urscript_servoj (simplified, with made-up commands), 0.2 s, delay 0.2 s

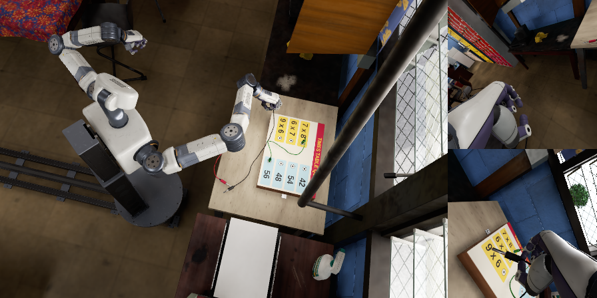R joints 101 23 -110 69 -129 94 -105, 711 -285 175, -7 -47 -88, 79 -56 24, 0, tips 18 36 106, 19 53 108, 6 44 65, -10 42 58, -21 41 53. L joints 107 94 -65 139 93 -95 49, 349 350 292, 0 0 -100, -99 -10 0, 7, tips 17 -31 106, 18 -63 108, 6 -43 74, -10 -41 66, -22 -39 60. Torso joints 623. Base. Camera -61 -777 1682, 27 29 -92, 78 -63 3
right: servoj([1.7666, 0.4100, -1.9154, 1.2006, -2.2539, 1.6326, -1.8302])
right: rq_move(255)
right: set_thumb([0.018, 0.036, 0.106])
right: set_index([0.019, 0.053, 0.108])
right: set_middle([0.006, 0.044, 0.065])
right: set_ring([-0.010, 0.042, 0.058])
right: set_little([-0.021, 0.041, 0.053])
left: servoj([1.8652, 1.6471, -1.1271, 2.4210, 1.6163, -1.6572, 0.8628])
left: rq_move(236)
left: set_thumb([0.017, -0.031, 0.106])
left: set_index([0.018, -0.063, 0.108])
left: set_middle([0.006, -0.043, 0.074])
left: set_ring([-0.010, -0.041, 0.066])
left: set_little([-0.022, -0.039, 0.060])
set_torso([0.623])
set_base([0.000, 0.000, 0.0000])

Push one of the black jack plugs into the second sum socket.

right: servoj([1.7858, 0.4719, -2.0309, 1.1737, -2.3261, 1.5106, -2.1158])
right: set_thumb([0.018, 0.041, 0.104])
right: set_index([0.019, 0.050, 0.106])
right: set_middle([0.006, 0.044, 0.064])
right: set_ring([-0.011, 0.043, 0.057])
right: set_little([-0.021, 0.041, 0.052])
left: set_index([0.017, -0.063, 0.108])
left: set_middle([0.006, -0.044, 0.074])
left: set_little([-0.021, -0.039, 0.060])
set_base([0.000, 0.000, 0.0003])
